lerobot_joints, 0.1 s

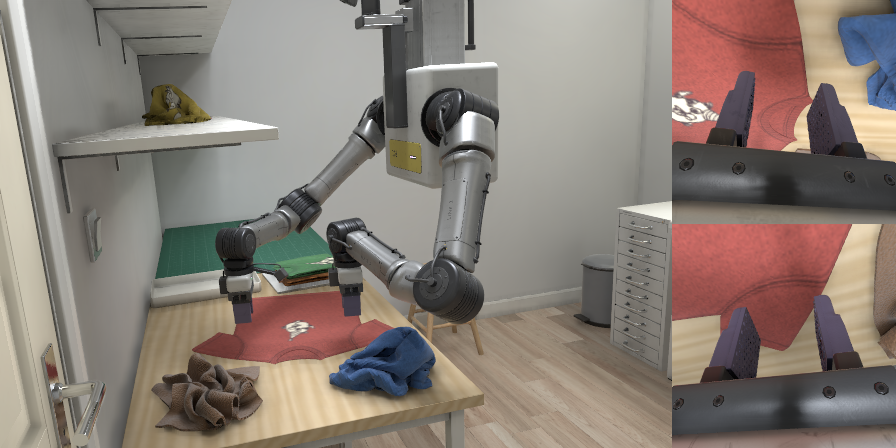R joints 47 3 -64 70 43 -93 66, 525 34 96, -1 0 -100, 17 98 0, 47. L joints 22 33 -65 128 35 -104 63, 280 111 103, 0 0 -100, 20 98 0, 46. Torso joints 444. Base. Camera 601 1295 576, -24 -95 -22, -96 26 -6
{"right_j1.pos": 47.2, "right_j2.pos": 2.7, "right_j3.pos": -63.8, "right_j4.pos": 70.0, "right_j5.pos": 42.6, "right_j6.pos": -92.9, "right_j7.pos": 65.8, "right_grip.pos": 50, "left_j1.pos": 22.4, "left_j2.pos": 33.4, "left_j3.pos": -65.4, "left_j4.pos": 128.0, "left_j5.pos": 35.2, "left_j6.pos": -103.6, "left_j7.pos": 63.4, "left_grip.pos": 49, "t1.pos": 444.3, "forward.pos": 0.0, "left.pos": 0.0, "turn_left.pos": 0.0}

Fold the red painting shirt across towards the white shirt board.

{"right_j1.pos": 48.4, "right_j2.pos": -0.9, "right_j3.pos": -63.7, "right_j4.pos": 60.8, "right_j5.pos": 41.6, "right_j6.pos": -88.5, "right_j7.pos": 63.2, "right_grip.pos": 47, "left_j1.pos": 20.8, "left_j2.pos": 32.4, "left_j3.pos": -67.2, "left_j4.pos": 125.7, "left_j5.pos": 32.3, "left_j6.pos": -101.2, "left_j7.pos": 63.2, "left_grip.pos": 49, "t1.pos": 444.4, "forward.pos": 0.1, "left.pos": 0.1, "turn_left.pos": 0.0}
